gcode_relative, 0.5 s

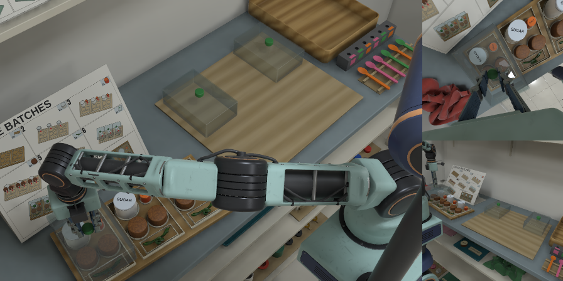R 480 475 145, 7 -4 -100, -39 -92 1, 26. Base. Camera -168 673 1251, 46 -42 -79, -67 -74 0

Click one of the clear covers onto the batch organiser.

G91 G1 X0.2 Y-0.2 Z-19.3 A0.0 B0.1 C0.1 S17.2
